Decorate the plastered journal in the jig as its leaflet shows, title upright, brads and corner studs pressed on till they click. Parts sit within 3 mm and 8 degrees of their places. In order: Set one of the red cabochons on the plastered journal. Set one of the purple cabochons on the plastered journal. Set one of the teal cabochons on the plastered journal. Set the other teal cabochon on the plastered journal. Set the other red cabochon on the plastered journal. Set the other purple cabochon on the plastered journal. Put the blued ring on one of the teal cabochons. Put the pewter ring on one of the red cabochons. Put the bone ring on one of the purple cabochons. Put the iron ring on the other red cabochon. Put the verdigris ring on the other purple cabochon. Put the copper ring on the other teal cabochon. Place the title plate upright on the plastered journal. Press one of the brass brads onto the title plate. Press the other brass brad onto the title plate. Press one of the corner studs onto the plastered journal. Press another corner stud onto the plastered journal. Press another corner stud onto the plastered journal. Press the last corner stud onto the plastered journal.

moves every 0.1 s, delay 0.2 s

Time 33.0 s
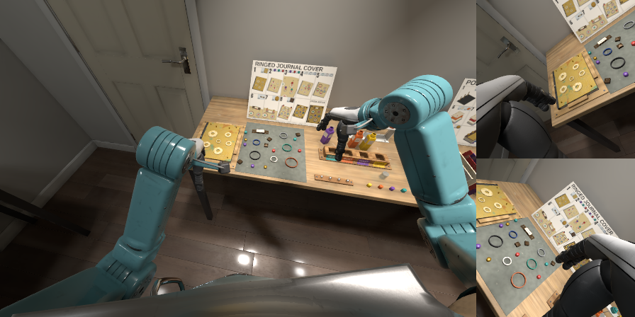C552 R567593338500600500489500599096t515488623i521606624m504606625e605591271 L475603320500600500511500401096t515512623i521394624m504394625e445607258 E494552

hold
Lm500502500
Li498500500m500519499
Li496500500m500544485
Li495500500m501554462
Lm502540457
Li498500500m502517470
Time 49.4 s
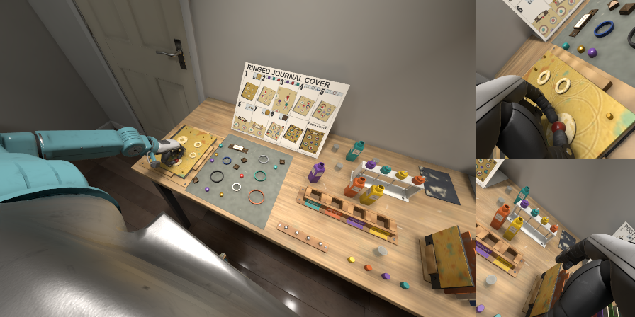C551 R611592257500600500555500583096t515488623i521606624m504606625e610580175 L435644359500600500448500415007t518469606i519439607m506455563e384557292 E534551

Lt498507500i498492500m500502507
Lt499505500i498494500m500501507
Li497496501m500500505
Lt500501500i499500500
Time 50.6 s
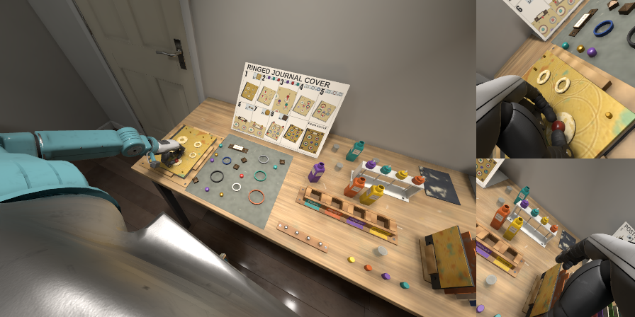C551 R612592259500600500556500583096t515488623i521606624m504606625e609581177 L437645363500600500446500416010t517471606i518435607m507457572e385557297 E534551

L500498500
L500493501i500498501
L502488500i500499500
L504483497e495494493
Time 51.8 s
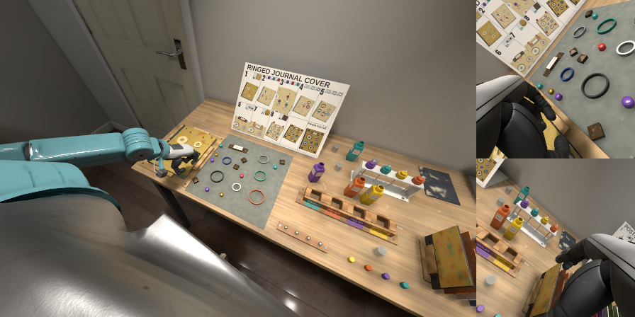C551 R612592259500600500556500583096t515488623i521606624m504606625e609581177 L459635344500600500429500430014t517474607i517433608m507457574e384561292 E534551

L528519475499508500500
L517520486
L507516493500501499500
hold
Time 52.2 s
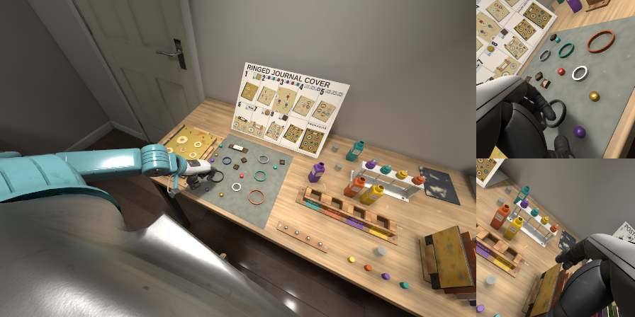C551 R612592259500600500556500583096t515488623i521606624m504606625e609581177 L471642333499600500421500439014t517474607i517433608m507457574e388570293 E534551

hold
hold
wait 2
L500507500
L501513500
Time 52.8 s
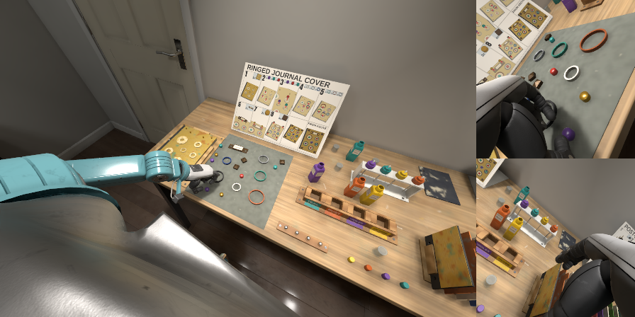C551 R612592259500600500556500583096t515488623i521606624m504606625e609581177 L471644333500600500421500439014t517474607i517433608m507457574e389572292 E534551

L501515500
L500513500
L500508500
hold
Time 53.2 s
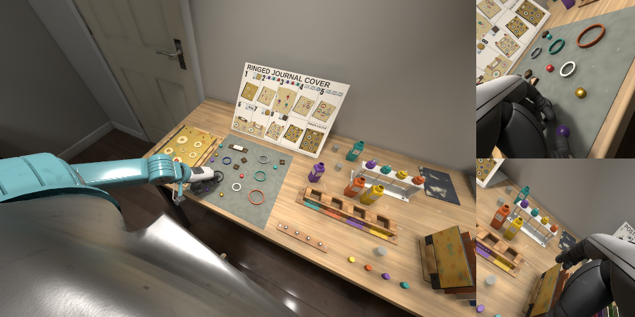C551 R612592259500600500556500583096t515488623i521606624m504606625e609581177 L472649333500600500421500439014t517474607i517433608m507457574e390576290 E534551

hold
Lt500497500i500503500
Lt500495500i500505500
Li501505500
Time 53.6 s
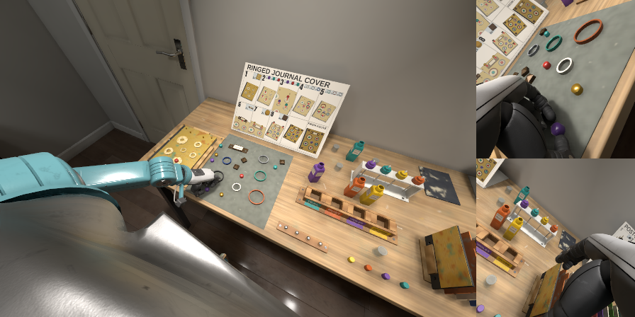C551 R612592259500600500556500583096t515488623i521606624m504606625e609581177 L472650333500600500421500439014t517473607i517433608m507457574e390576290 E534551

Li501505500
Lt500498500i500505500
Lt500498500i500505500
Lt500499500i500501500
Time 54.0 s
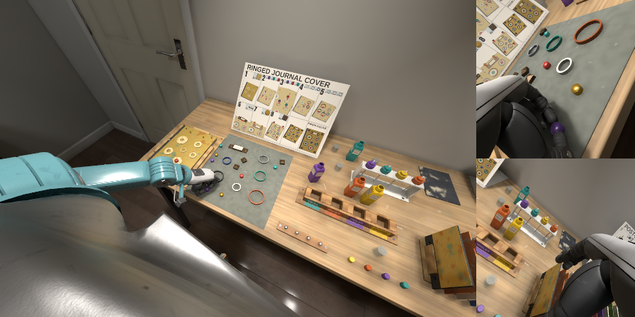C551 R612592259500600500556500583096t515488623i521606624m504606625e609581177 L472650333500600500421500439006t517469607i518440608m507457574e390576290 E534551

Lt501498498i501503498m500500499
Lt501494496i501507495m500500497
Lt501492495i502509494
Li502509495m500500497
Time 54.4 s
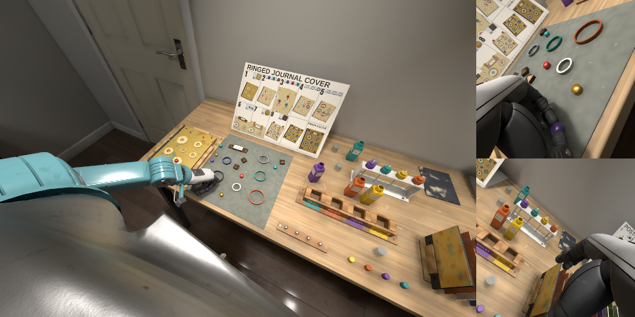C551 R612592259500600500556500583096t515488623i521606624m504606625e609581177 L471650333500600500421500439004t518468606i518441608m507457573e390576290 E534551

Lt500491496i502511495m500500497
Lm500500497
Lm500500497
hold
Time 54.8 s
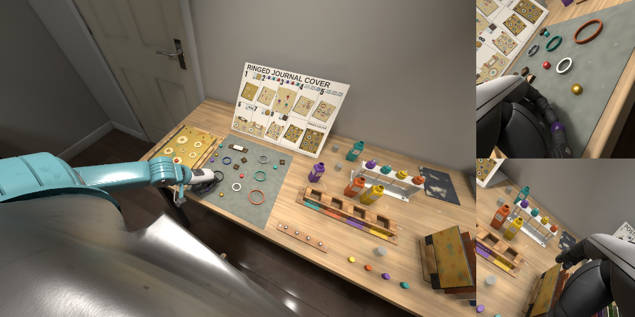C551 R612592259500600500556500583096t515488623i521606624m504606625e609581177 L472650333500600500421500439003t518467606i518441608m507457569e390576290 E534551

Li502511494m500500497
hold
Lm500500497
L499500500
hold
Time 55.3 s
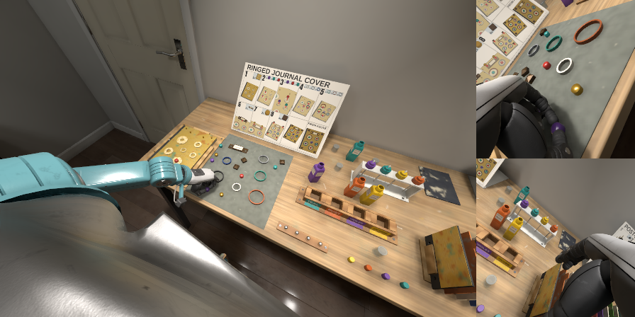C551 R612592259500600500556500583096t515488623i521606624m504606625e609581177 L472650333500600500421500439003t518467606i518441608m507457565e390576290 E534551

L499501500m500499499
hold
hold
L500494500
L499487501
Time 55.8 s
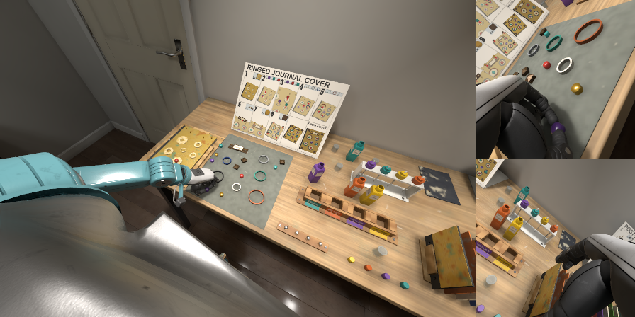C551 R612592259500600500556500583096t515488623i521606624m504606625e609581177 L471650333500600500421500439004t518467606i518441608m507456563e390576290 E534551

L494479506
L487476512
L477477522500499500500
L468481531500498500500
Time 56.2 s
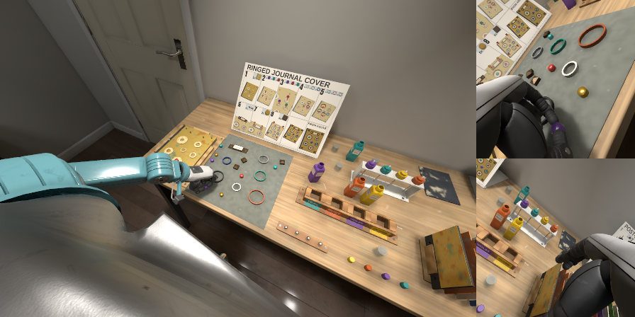C551 R612592259500600500556500583096t515488623i521606624m504606625e609581177 L469644334500600500421500439004t518467606i518441608m507456563e387568293 E534551

L463485537500498500500e494459513
L461489539500498500500e496476504
L460493540500497501500e497493497
L459496541500496501500e498503495
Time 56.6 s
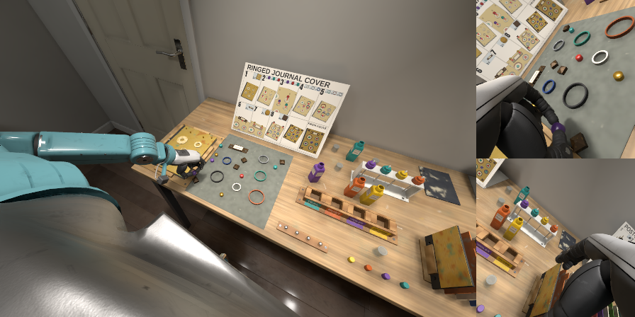C551 R612592259500600500556500583096t515488623i521606624m504606625e609581177 L456636347500600500422500437004t518467606i518441608m507456563e384552298 E534551

L459499540500497500500e501511497
L460501539500498500500e503510501
L462505537500498500500e507508509
L465508533e509508513
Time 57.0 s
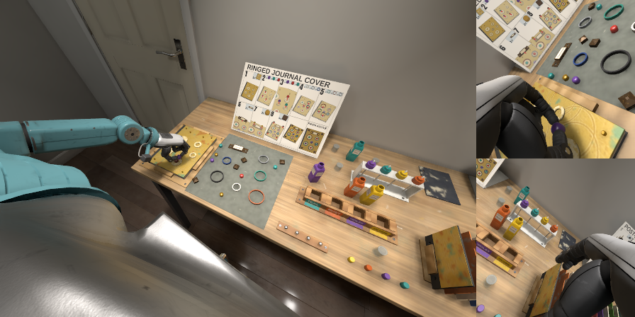C551 R612592259500600500556500583096t515488623i521606624m504606625e609581177 L439635364500600500425500434004t518467606i518441608m507456563e384554298 E534551

L474510525
L484511516
L493507507
hold
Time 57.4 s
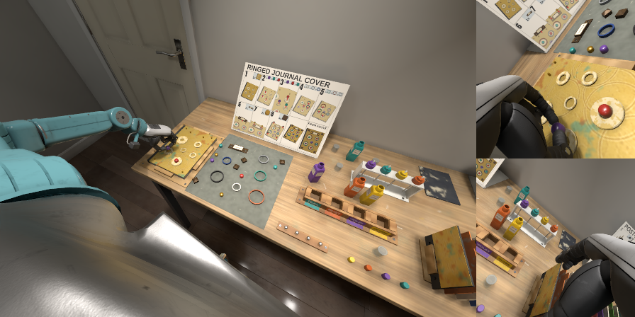C551 R612592259500600500556500583096t515488623i521606624m504606625e609581177 L427638376501600499426500433004t518467606i518441608m507456563e388559302 E534551

L500500500501499501500
hold
hold
hold
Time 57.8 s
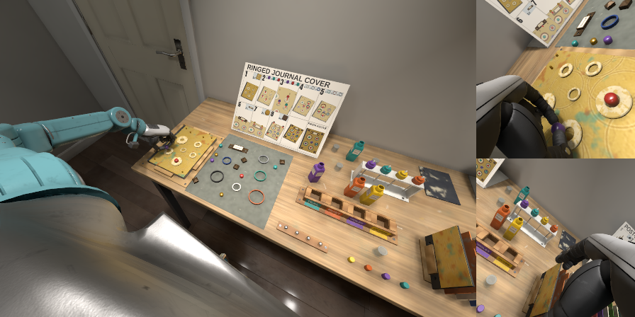C551 R612592259500600500556500583096t515488623i521606624m504606625e609581177 L426639377500600500427500432004t518467606i518441608m507456563e388559302 E534551

hold
hold
L501500499
hold
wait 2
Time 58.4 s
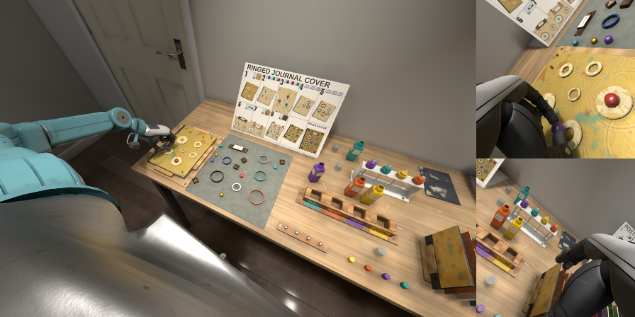C551 R612592259500600500556500583096t515488623i521606624m504606625e609581177 L426639377500600500427500432004t518467606i518441608m507456563e388559302 E534551

L500505500
L500510500
L501511500
L501509500
L501508500
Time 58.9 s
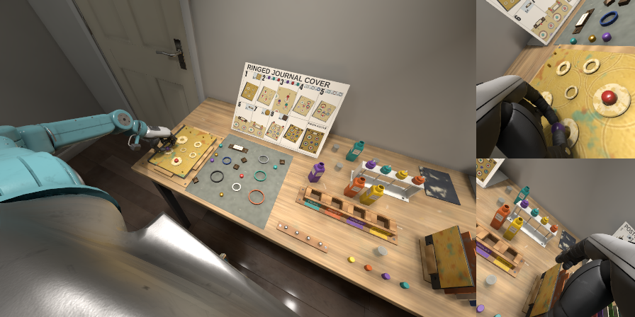C551 R612592259500600500556500583096t515488623i521606624m504606625e609581177 L426642377500600500427500432004t518467606i518441608m507456563e389562302 E534551

L500506500t500494497i502509495
Lt500498499i501503498
Lt500501500i500499500
L500502499t500502500
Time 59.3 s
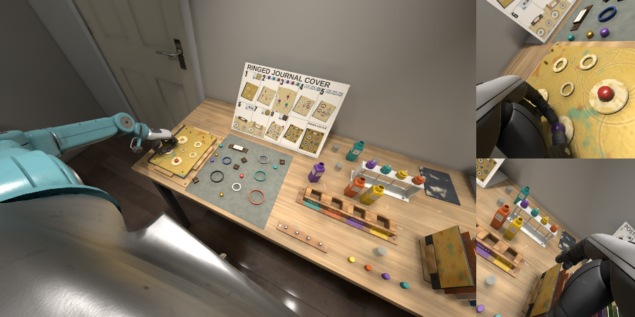C551 R612592259500600500556500583096t515488623i521606624m504606625e609581177 L426644377500600500427500432004t518467607i518441608m507456563e390564302 E534551

Lt500503500i499498500
Lt500503501i499497501
Lt500505500i499491500m500500502
Lt500507501i499490500m500501506
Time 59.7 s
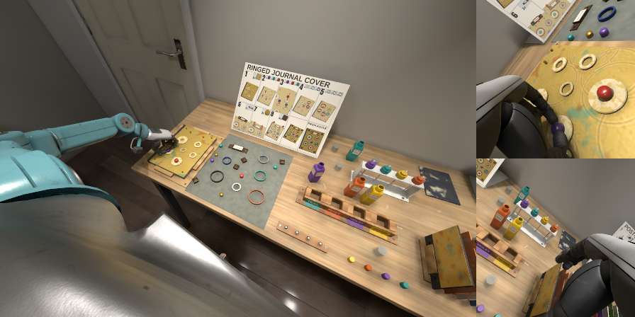C551 R611592257500600500555500583096t515488623i521606624m504606625e610580175 L424644372500600500428500431007t517470607i518440608m507456563e389564296 E534551

Lt500507501i499491500m500502507
Lt499505500i499494500m500501507
Li500499500m500500505
L499500500i500502500m500499504
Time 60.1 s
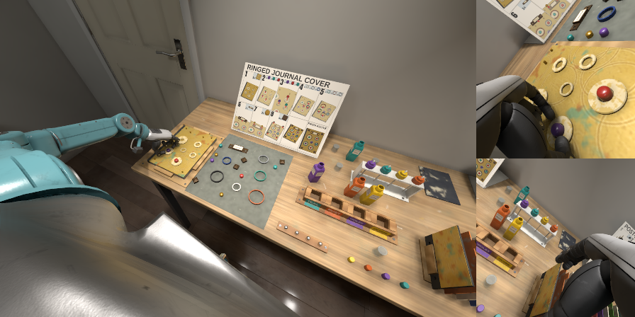C551 R611592257500600500555500583096t515488623i521606624m504606625e610580175 L424644372500600500428500431018t517476607i517429608m507457570e389564296 E534551

Lt500501500i501503500
L500499500
Lt500497500i500502500
Lt501496500
hold
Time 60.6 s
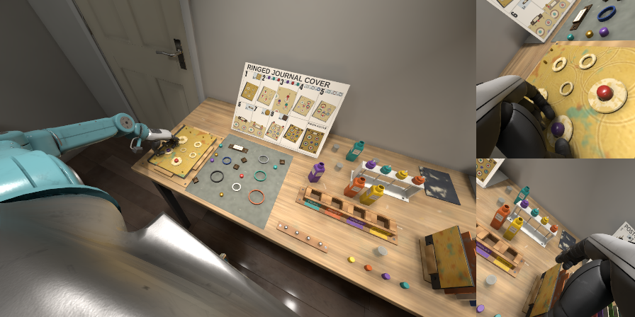C551 R612592259500600500556500583096t515488623i521606624m504606625e609581177 L426645377500600500427500432019t517478606i518432608m507456574e390564302 E534551

Lt500498500
hold
hold
L500496500
L500491500
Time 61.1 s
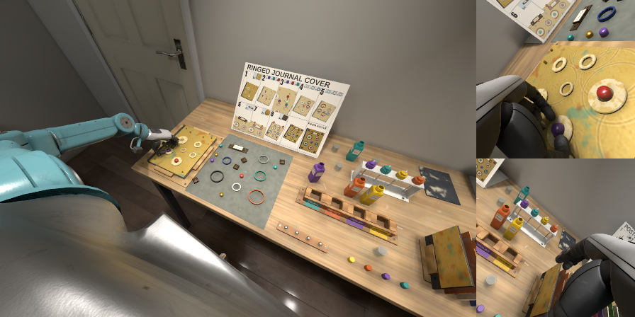C551 R612592259500600500556500583096t515488623i521606624m504606625e609581177 L426645377500600500427500432015t517474606i517432608m507456574e390564302 E534551

L503486500
L508484499
L521486497e498478508
L534489495500498500500e502474515
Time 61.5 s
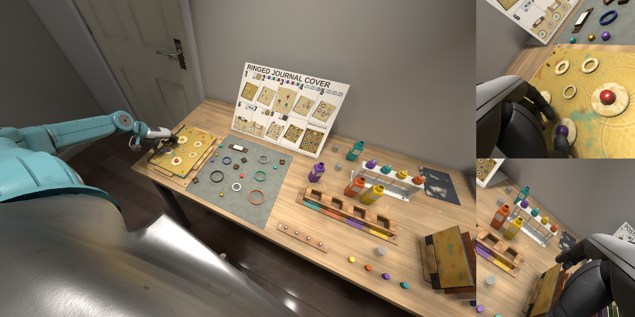C551 R612592259500600500556500583096t515488623i521606624m504606625e609581177 L427640377500600500427500432015t517474606i517432608m507456574e388559302 E534551

L546492492499496500500
L552493490499495499500
L554494490500494499500
L555496490500493499500
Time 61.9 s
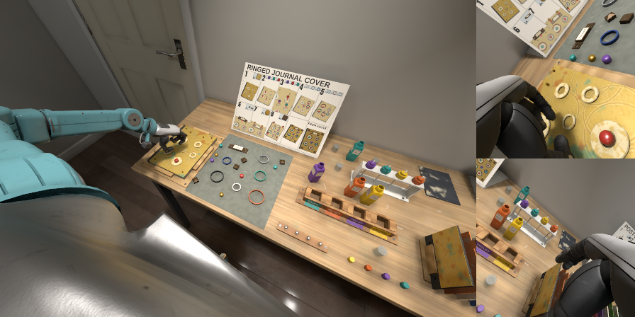C551 R612592259500600500556500583096t515488623i521606624m504606625e609581177 L442636374499600500429499430015t517474606i517432608m507456574e390551308 E534551

L555497492500493499500
L555497492500492500500
L554498492500492500500
L554498492501492500500
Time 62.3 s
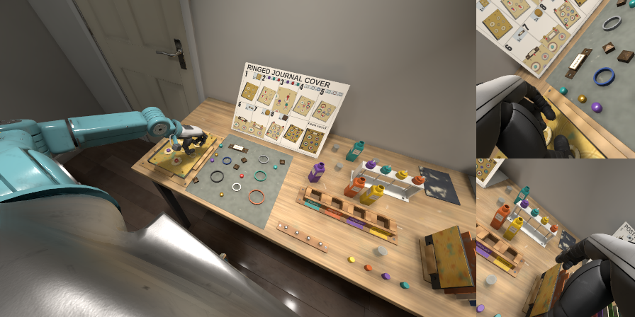C551 R612592259500600500556500583096t515488623i521606624m504606625e609581177 L465635370500600499436499423015t517474606i517432608m507456574e397570308 E534551

L554500491501492500500
L555500490500492500500
L555501491500492500500
L555502491500493500500
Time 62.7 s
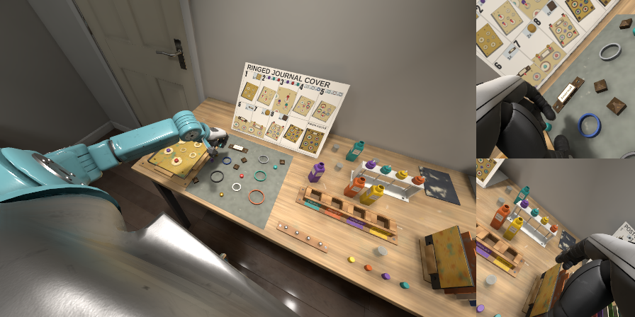C551 R612592259500600500556500583096t515488623i521606624m504606625e609581177 L487634367500600500446500416015t517474606i517432608m507456574e414587309 E534551

L555503491501493500500
L554504491501493500500
L554506490500494500500
L553508490500495500500
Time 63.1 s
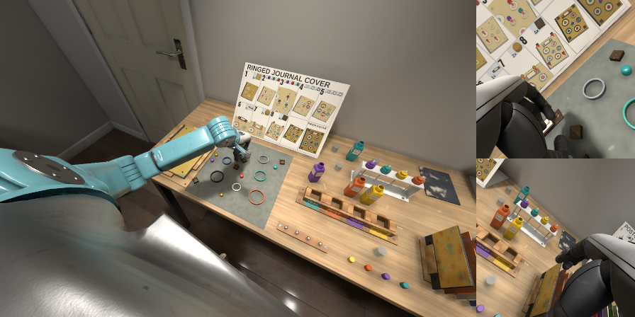C551 R612592259500600500556500583096t515488623i521606624m504606625e609581177 L510635363500600500455500411015t517474606i517432608m507456574e436597310 E534551

L550511491500496500500
L544513492
L531514495
L518514497
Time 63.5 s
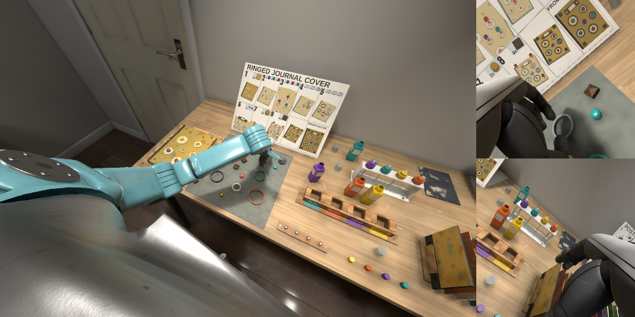C551 R612592259500600500556500583096t515488623i521606624m504606625e609581177 L532639359500600499462499408015t517474606i517432608m507456574e457599308 E534551

L507510499
hold
L500500500
hold
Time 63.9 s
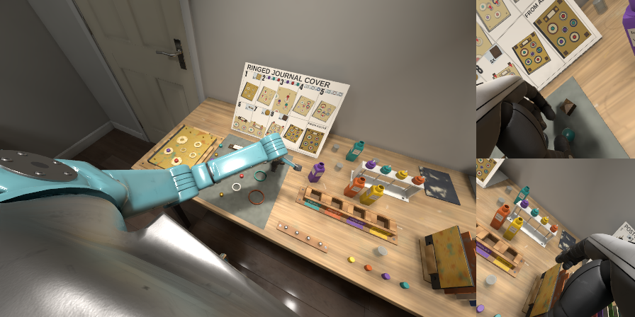C551 R612592259500600500556500583096t515488623i521606624m504606625e609581177 L539644358500600500462499408015t517474606i517432608m507456574e461599307 E534551

hold
L499507500
L499514500
L499516499
L500513499
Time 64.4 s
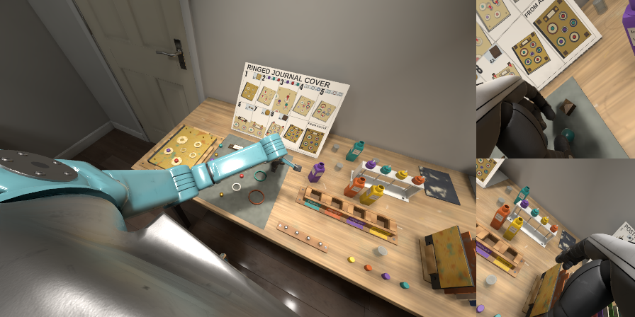C551 R612592259500600500556500583096t515488623i521606624m504606625e609581177 L538645358500600500462500408015t517474606i517432608m507456574e461600307 E534551

L500508500
hold
hold
Lt500498500i500503500
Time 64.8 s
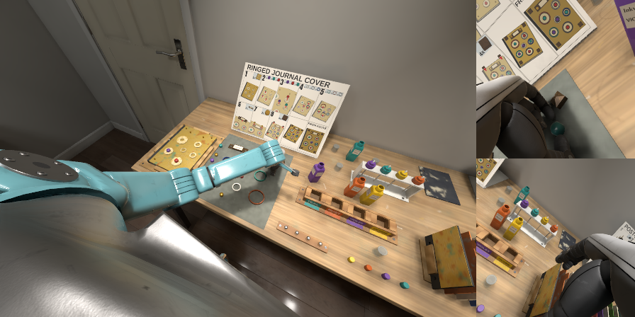C551 R612592259500600500556500583096t515488623i521606624m504606625e609581177 L538650358500600499462499408015t517474606i517432608m507456574e462600306 E534551

Lt501496500i501505500
hold
Lt500497500i500505500
Lt500498500i500505500
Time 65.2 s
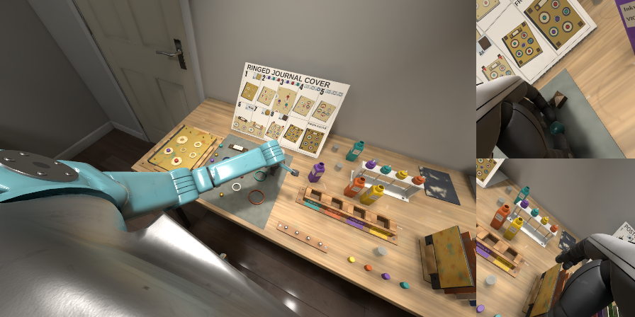C551 R612592259500600500556500583096t515488623i521606624m504606625e609581177 L538650358500600500462500408009t518471606i518437608m507456574e462600306 E534551

Lt500498500i501505500
Lt500497500i501505500
Lt500500499i500501499
Lt500496497i500504497m500500498
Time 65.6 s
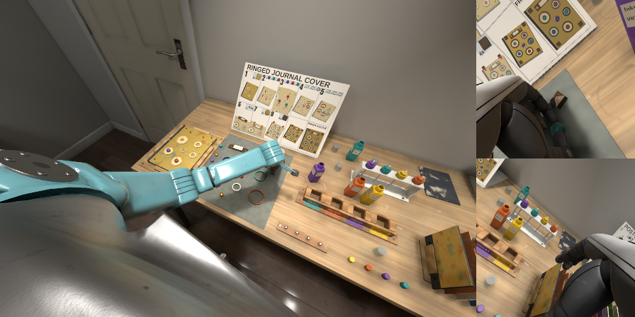C551 R612592259500600500556500583096t515488623i521606624m504606625e609581177 L538650358500600500462500408005t518469607i519441608m507456574e462600306 E534551

Lt501492495i501507495m500500497
Lt501491496i502508496m500500497
Lt501491496i502511495m500500497
Lm500500497
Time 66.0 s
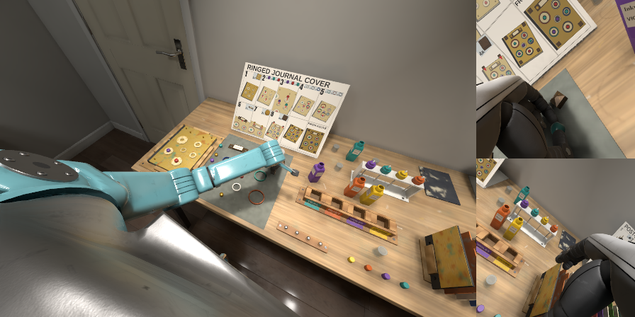C551 R612592259500600500556500583096t515488623i521606624m504606625e609581177 L538650358500600500462500408004t518467606i518441608m507456571e462600306 E534551

Lm500500497
Lm500500497
hold
L500497500m500500497
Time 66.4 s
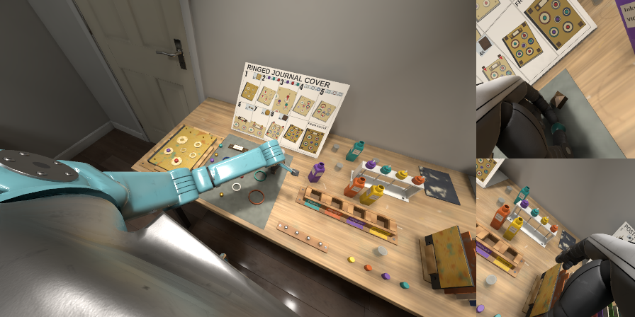C551 R612592259500600500556500583096t515488623i521606624m504606625e609581177 L538650358500600500462500408004t518467607i518441608m507456568e462600306 E534551

L500491500
L496485501m500500497
L489481504
L477480508e478497509
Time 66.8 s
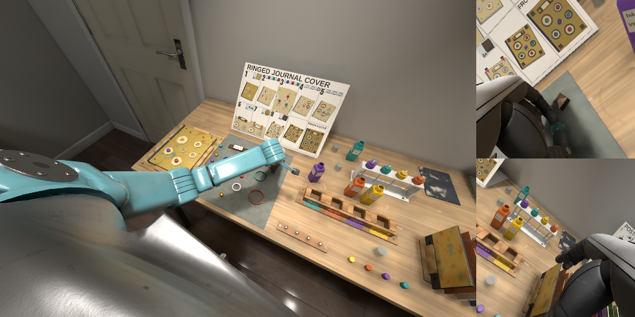C551 R612592259500600500556500583096t515488623i521606624m504606625e609581177 L538646358500600500462500408004t518467607i518441608m507456564e461600306 E534551

L463481513500499500500m500499499e466495510
L454485517
L450489518500500500500
L450491518
